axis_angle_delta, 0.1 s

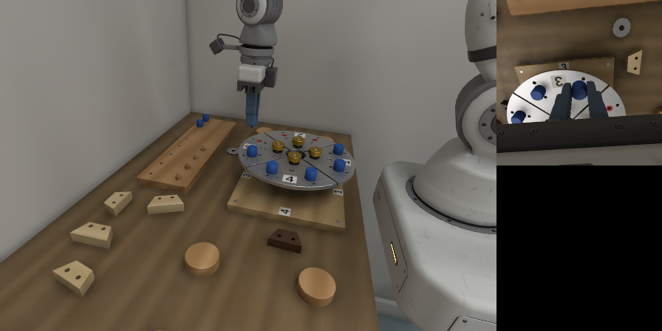R 456 -130 149, 0 0 -100, -1 -100 0, 20. Base. Camera 334 476 388, 17 -84 -51, -97 -23 6

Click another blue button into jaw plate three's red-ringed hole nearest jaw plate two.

position: -1.7 0.0 -1.3; rotation: 0.05 0.99 0.10 0.4; gripper: 0.0
